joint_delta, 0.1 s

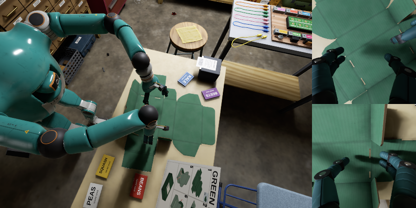R joints 116 34 -87 46 -79 84 -55, 665 -100 40, 1 -1 -100, 4 -100 1, 72, tips 0 -44 146, 12 45 147, -12 45 147. L joints 105 46 -64 79 -103 73 -67, 668 57 85, 34 -23 -91, -54 -84 1, 96, tips 0 58 146, 12 -54 147, -12 -54 147. Torso joints 385. Base. Camera 724 -275 769, -8 41 -91, 98 19 0

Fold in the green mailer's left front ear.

R496497499496499496498501t500499500i500500500m500500500 L494539505596477545724484t500494500i500512498m500512498
